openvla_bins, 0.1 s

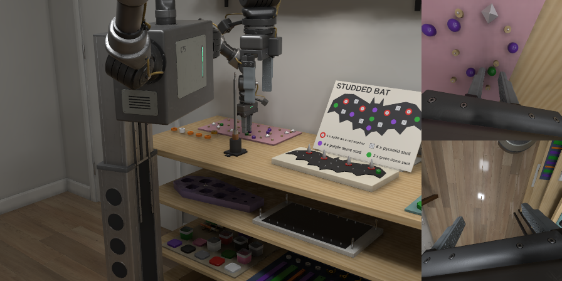R 102 -104 1113, 2 96 29, 38 -28 88, 110. L 161 -49 2351, 2 96 29, -61 24 -76, 27. Base. Camera 679, -2 -96 -29

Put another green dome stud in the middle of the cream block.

128 128 128 128 128 128 255 128 130 129 128 128 128 62 128 128 128
